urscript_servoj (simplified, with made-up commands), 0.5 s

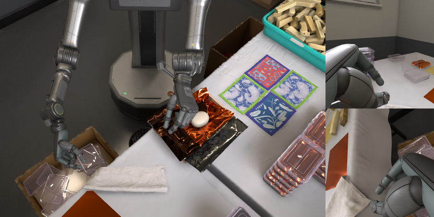R joints 38 20 61 48 -46 77, 890 -254 737, 47 85 -23, 65 -51 -56, 5, tips 18 39 148, 19 72 150, 7 52 88, -12 48 78, -25 47 71. L joints 47 1 97 -6 -74 52, 849 107 975, 57 -43 -71, -80 -49 -35, 5, tips 18 -39 148, 18 -73 149, 8 -52 88, -12 -48 78, -26 -46 71. Torso joints 596. Camera 1337 61 1842, -55 2 -84, 1 100 2
right: servoj([0.6657, 0.3411, 1.0572, 0.8423, -0.8097, 1.3408])
right: rq_move(244)
right: set_thumb([0.018, 0.039, 0.148])
right: set_index([0.019, 0.072, 0.150])
right: set_middle([0.007, 0.052, 0.088])
right: set_ring([-0.012, 0.048, 0.078])
right: set_little([-0.025, 0.047, 0.071])
left: servoj([0.8272, 0.0255, 1.6962, -0.1073, -1.2847, 0.9070])
left: rq_move(244)
left: set_thumb([0.018, -0.039, 0.148])
left: set_index([0.018, -0.073, 0.149])
left: set_middle([0.008, -0.052, 0.088])
left: set_ring([-0.012, -0.048, 0.078])
left: set_little([-0.026, -0.046, 0.071])
set_torso([0.596])

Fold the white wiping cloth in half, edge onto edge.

right: servoj([0.6901, 0.3552, 0.9531, 1.0203, -0.8655, 1.5480])
right: rq_move(245)
right: set_thumb([0.017, 0.040, 0.148])
right: set_index([0.018, 0.072, 0.150])
right: set_little([-0.025, 0.047, 0.070])
left: servoj([0.7946, 0.0883, 1.8038, 0.0371, -1.2498, 1.1060])
left: set_index([0.018, -0.073, 0.150])
left: set_middle([0.007, -0.052, 0.088])
left: set_ring([-0.012, -0.048, 0.079])
left: set_little([-0.025, -0.046, 0.071])
